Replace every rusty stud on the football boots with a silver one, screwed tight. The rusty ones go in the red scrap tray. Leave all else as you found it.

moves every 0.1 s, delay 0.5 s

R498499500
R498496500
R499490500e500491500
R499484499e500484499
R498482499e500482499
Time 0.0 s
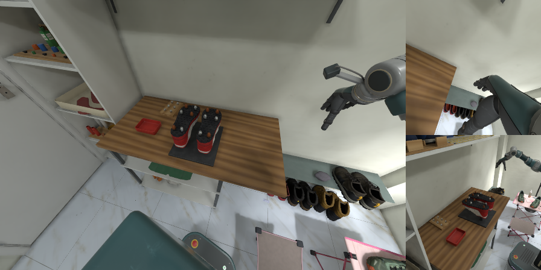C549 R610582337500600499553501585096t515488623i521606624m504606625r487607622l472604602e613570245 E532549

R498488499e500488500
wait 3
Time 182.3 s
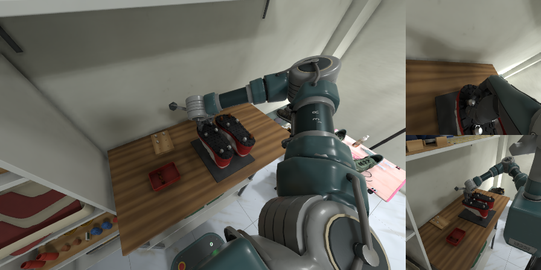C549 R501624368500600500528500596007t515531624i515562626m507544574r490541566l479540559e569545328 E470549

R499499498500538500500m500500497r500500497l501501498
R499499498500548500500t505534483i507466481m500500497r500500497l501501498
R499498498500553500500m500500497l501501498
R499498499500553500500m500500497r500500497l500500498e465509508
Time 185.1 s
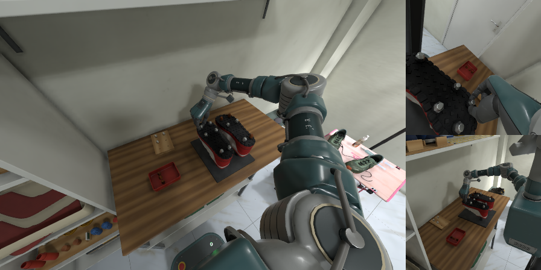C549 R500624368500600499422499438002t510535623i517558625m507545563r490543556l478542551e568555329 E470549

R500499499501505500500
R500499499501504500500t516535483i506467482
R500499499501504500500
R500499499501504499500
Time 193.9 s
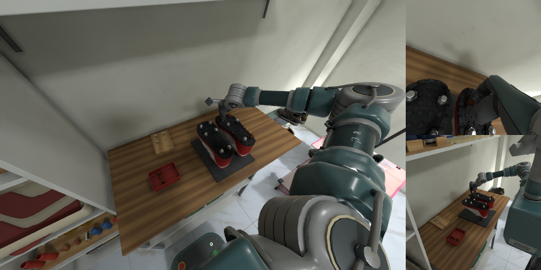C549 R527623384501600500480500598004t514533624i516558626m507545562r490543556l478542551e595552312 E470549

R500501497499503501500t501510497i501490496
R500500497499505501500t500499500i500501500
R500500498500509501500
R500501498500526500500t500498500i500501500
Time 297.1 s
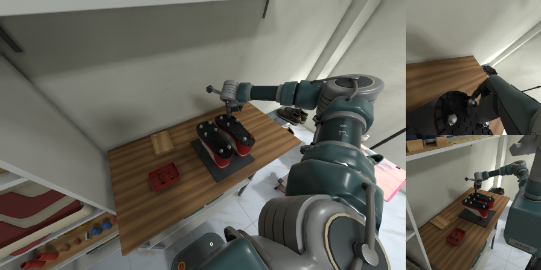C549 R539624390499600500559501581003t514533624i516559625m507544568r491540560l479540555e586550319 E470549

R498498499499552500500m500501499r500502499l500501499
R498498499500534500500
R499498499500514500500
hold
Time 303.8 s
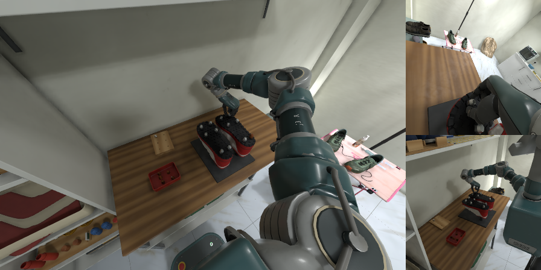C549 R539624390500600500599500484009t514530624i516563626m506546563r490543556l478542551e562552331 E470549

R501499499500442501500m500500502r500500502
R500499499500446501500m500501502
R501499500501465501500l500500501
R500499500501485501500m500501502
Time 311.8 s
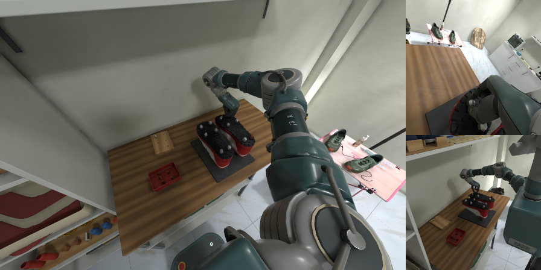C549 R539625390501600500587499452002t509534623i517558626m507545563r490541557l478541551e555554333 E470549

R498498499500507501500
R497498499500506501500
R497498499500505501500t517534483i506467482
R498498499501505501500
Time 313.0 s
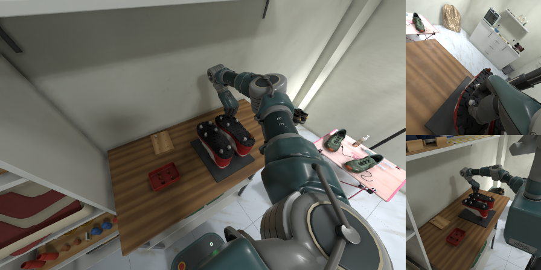C549 R539625390501600500564499423003t510534623i517558626m507545563r490543556l478542551e549558335 E470549

Rt519535482
hold
R498498499501502500500
R498498499501504500500
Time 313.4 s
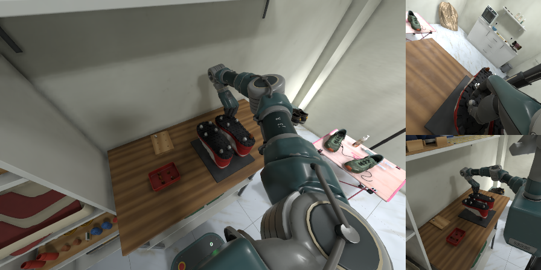C549 R539625390501600499561499421003t511534623i517558626m507545563r490543556l478542551e548559335 E470549

R498498500500505501500
R498498500500505501500
hold
R498498499501502501500
hold
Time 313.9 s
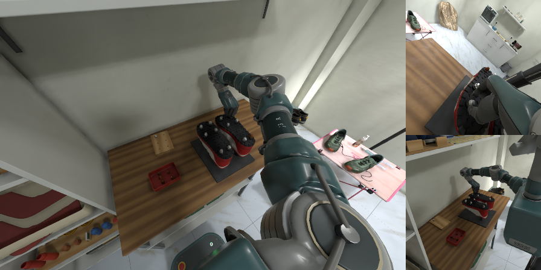C549 R539625390501600500560499420003t511534623i517558626m507545563r490543556l478542551e548559335 E470549

hold
R498498499501497501500t516527488i504474488
R498498499501493501500t506510498i501491497
R498497499500493501500t500499500i500501500
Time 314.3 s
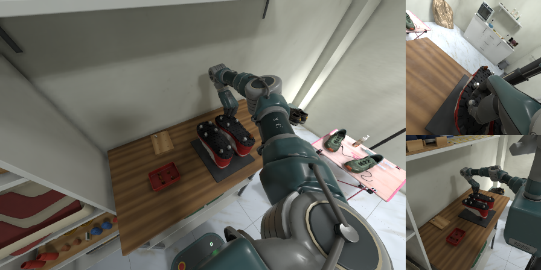C549 R539625390501600499556499417003t511534623i517558626m507545563r490543556l478542551e546560335 E470549

R498496499500495501500t500499500i500501500
R499491499t501498500i500501500
R499484497501500501500t500497500i500500499
R502476494501509500500t501494500i500503499m500499502r500499501l500499501
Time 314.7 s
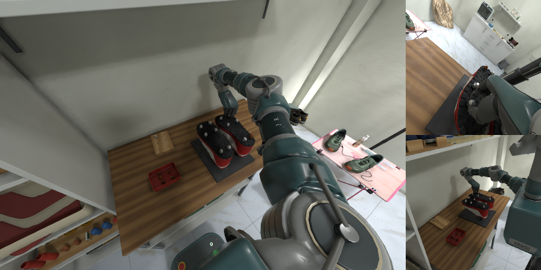C549 R539625390501600500557499418003t511534623i517558626m507545563r490543556l478542551e547559335 E470549

R506474489500519500500t502490500i499510499m500499505r500500503
R512481479500529500500t503492501i498510500m500500506r500499504l501498505e519480495
R517490469500536500500t503495501m500500506r500497504l501499504
R521497463500540500500m500500505r500498505l501499506
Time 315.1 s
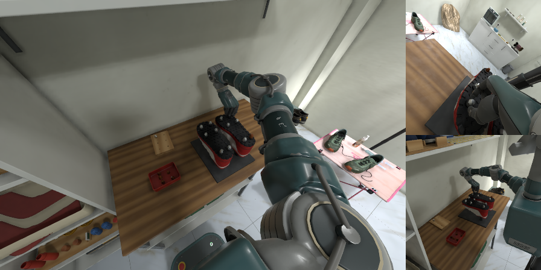C549 R539623390500600500563499423007t511533624i517563627m507545563r490543556l478542551e549558334 E470549

R522500462500540500500m500499505r500500504
R520501462500540501500m500500502r500500504l500499503
R519501462499541501500m500500502
R520500462499541501500l500500501
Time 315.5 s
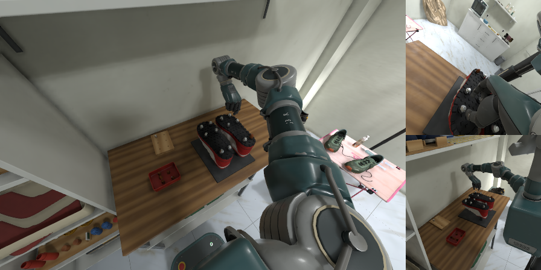C549 R541615386500600500544500410019t513523624i516570625m507544567r490542559l478540553e554551333 E470549

R520500463500541500500r500500501
R519501465500540500500
R516503469500539501500
R510506479500534501500
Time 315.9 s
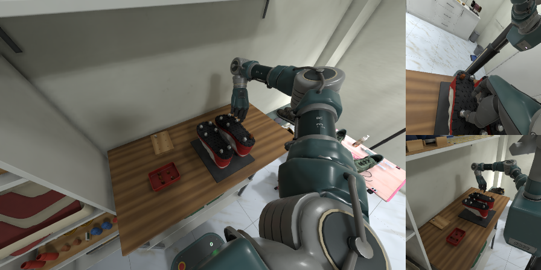C549 R549615372501600501491501400022t514521625i515572626m507544573r490541564l479539559e576550325 E470549

R505508488500527500500
R501506495500516500500
hold
hold
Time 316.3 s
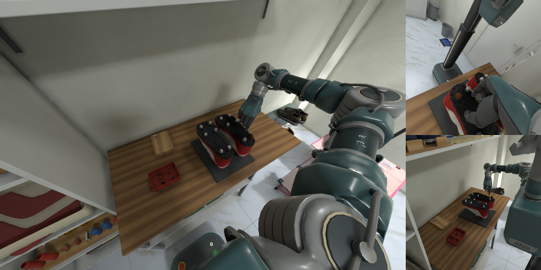C549 R556615358501600500439500421022t514521625i515572626m507544574r490540566l479539560e598554307 E470549

hold
hold
R500507499t501506500i500494500
R500514499500499500500
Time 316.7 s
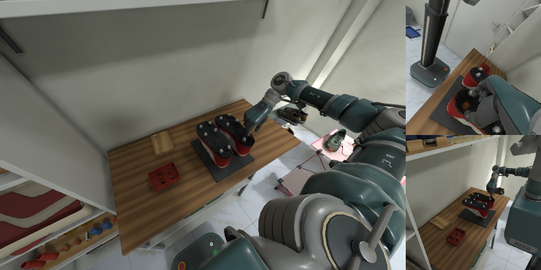C549 R559618353500600500413500450022t514521625i515572626m507544574r490540566l479539560e608558295 E470549

R500516500t500506500i500494500
R500512499t500505500i500494500
R499507499t500505500i500494500
R499503498t500505500i500494500
Rt500505500i501494500
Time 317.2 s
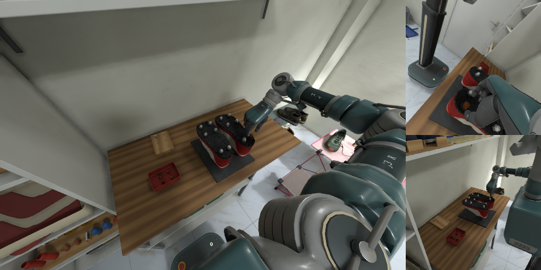C549 R559618353500600500413500451020t515523625i515571626m507544574r490540566l479539560e608558295 E470549

Rt500501499i501497499
Rt501513496i502487495m500500499r500500499l500500499
Rt502524490i504476489m500500497r500500497l501500497
Rt504532486i506469485
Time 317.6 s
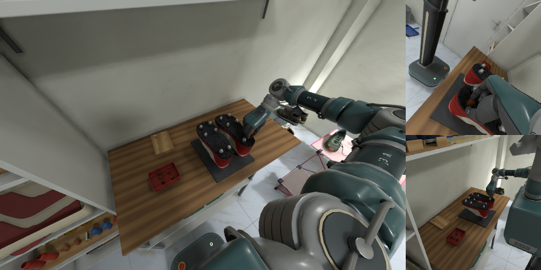C549 R559624353500600500413500450008t515530625i515563626m507544574r490540566l479539560e607558296 E470549

Rm500500497r500500497l501501497
Rm500500497r500500497
Rm500500497r500500497l500500498
Rm500500497r500500497l500500498
R500500499500499500500
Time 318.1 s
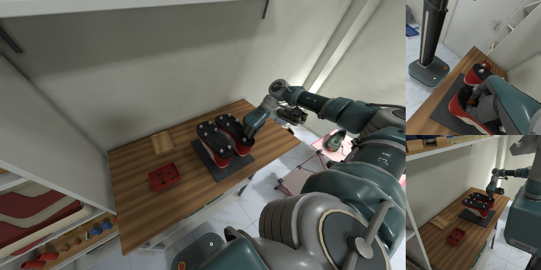C549 R559624353500600500413500450004t515533624i517559625m507544573r490540565l479539558e607558296 E470549

R500500499500493500500m500500497r500501497l500501498
R500499499500486500500
R500499499500480500500m500500497l500501498
R500499498500477500500m500500497r499501499
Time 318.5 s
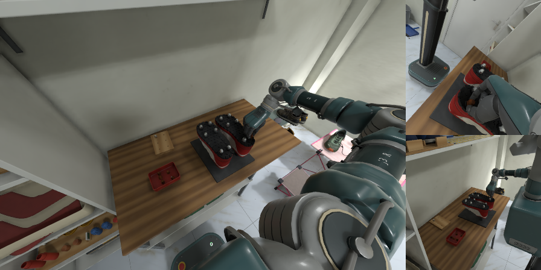C549 R559624353500600500413500450003t515534624i516559625m507544569r490540561l479540555e607558296 E470549

R500499498501474499500
R500499497501471499500
R500499497500467499500t498529486i506469484m500501499r500501499l500501499
R501499497499462500500
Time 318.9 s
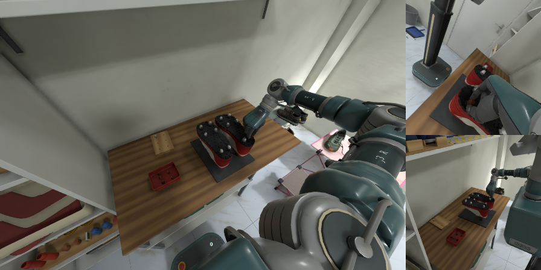C549 R559624353500600499418499442003t516534624i516559625m507544566r490541558l479541553e606558298 E470549

R501499497500454500500
R501499497500447499500t494528487r500501500
R501499498500443499500
R500499499500442499500
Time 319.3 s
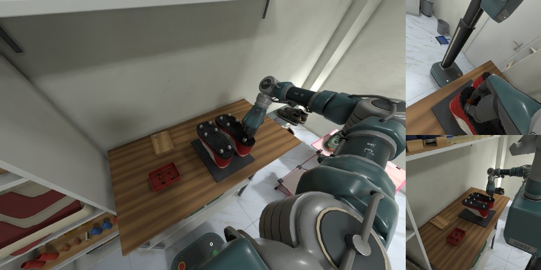C549 R559624353500600500443500418002t521535624i516559626m507544563r490542557l478541551e601556304 E470549

R500499498500442500500t503529487
R500499498500442500500
R500499498500442500500
R500499498500442500500t506530487
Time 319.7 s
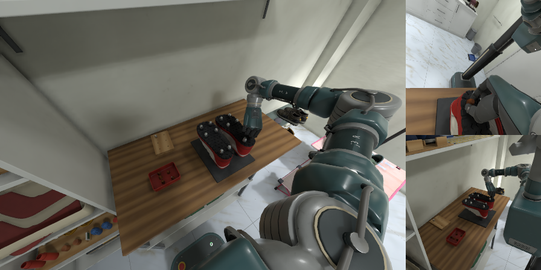C549 R559624353499600500501500400003t517534624i516559625m507545562r490542556l478542551e595556311 E470549

R500499498500442500500
R500499498500442500500
R500500498500442500500t507530487
R500500498500442501500
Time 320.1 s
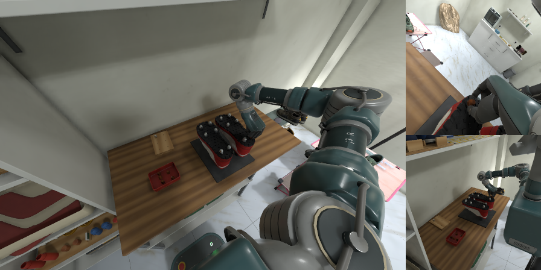C549 R560624353500600500573500432003t512534624i517559625m507545562r490543556l478542551e593555313 E470549

R500500498500442501500
R500500499500446501500
R500500499501465500500
R500500499501485500500
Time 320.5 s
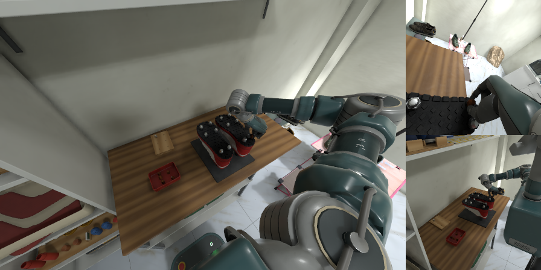C549 R560624353500600500600500506003t513534624i517558625m507545562r490543556l478542551e600557306 E470549

hold
hold
hold
Re502513494
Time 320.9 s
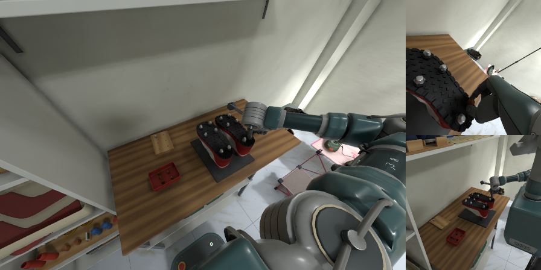C549 R559624353500600499566500575003t515534624i517559625m507545562r490543556l478542551e611559290 E470549

hold
R499500499
R499500498500501500500t502516495i502484494
R499500499500502500500t501500500i500499500
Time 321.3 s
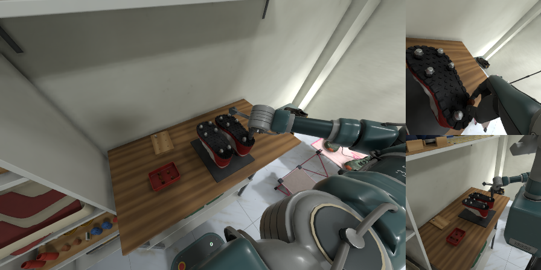C549 R560624353501600500555499584004t516534624i516558625m507545562r490543556l478542551e613559286 E470549

R499500499500503500500t500499500i500501500
R500500498500505500500t500499500i500501500
R500500498500517500500t500499500i500502500
R499500499500535500500t500498500i500502500
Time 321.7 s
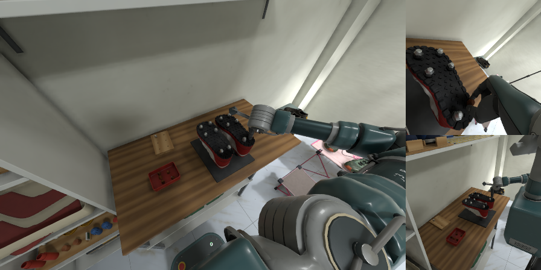C549 R560624353500600500555500583004t516534624i516558625m507545562r490543556l478542551e613562285 E470549

R498499500500549500500t500494500i499506500m500499504r500498503l500498503
R498499500500554500500t500495500r500497504l500499503
R498498499500555499500t500497500m499499507r500498506l501498505
R499498498500556499500m499500504l500499504e472489532
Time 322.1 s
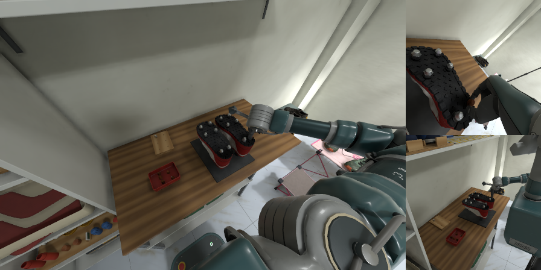C549 R560624353500600500559500581007t515531624i516561626m507545562r490543556l478542551e612562286 E470549

R499498498500556499500r500499503l500500503
R499498499500555500500m500500502r500500502l500500502
R499499499500555500500m500500502r500500502e486498513
R499499499500555500500m500500502r500500502l501500501
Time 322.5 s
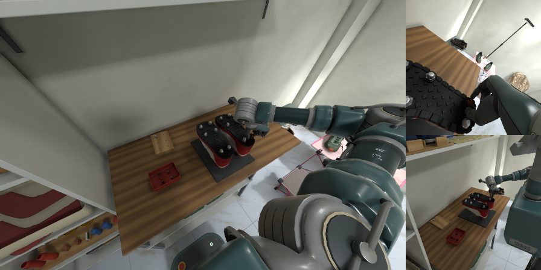C549 R560624353499600500594501535014t515527624i515566626m507544565r490541559l478541553e604557301 E470549

R499499499500555500500m500500502r500500502l501500501
R500499499500555500500m500500502
R500499499500555500500m500500502l500499501
R500499499501555500500m500500502e510502490
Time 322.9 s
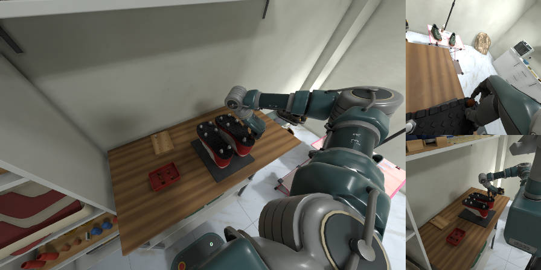C549 R560624353500600500592500460015t515526624i515568626m506544569r490540564l478540557e595554312 E470549

R500500498501554500500
R500499499501554500500
R500499498500543500500
R500499499500523501500
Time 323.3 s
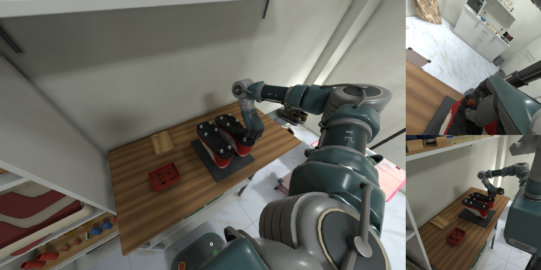C549 R559624353501600500537499407015t515526624i515568626m506544572r490540566l479540559e592554314 E470549

hold
hold
hold
R500500497501500500500t500503500i500495500
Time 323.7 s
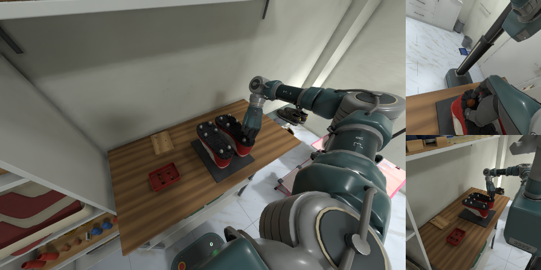C549 R559625353501600500463500407015t515526624i515568626m506544574r490540566l478539559e598556308 E470549

Rt500505500i500493500
Ri501493500
Rt500504500i501493499
Rt500504500i501493500
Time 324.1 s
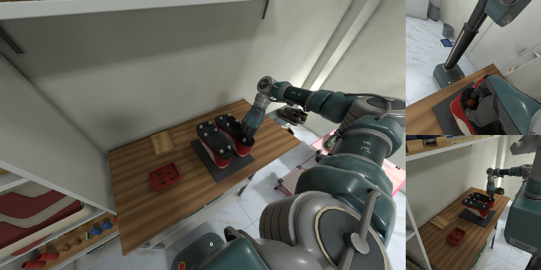C549 R559625353500600499445499417015t515526624i515568626m506544574r490540566l478539559e600557305 E470549

R500499499500498500500t500504500i500498500
R500499499500495500500t500503499i500495498
R500500499500490500500t501509497i502489495m500500498r500501498l501500498
R499500499500482500500t501514495i503482493m500500497r500500497
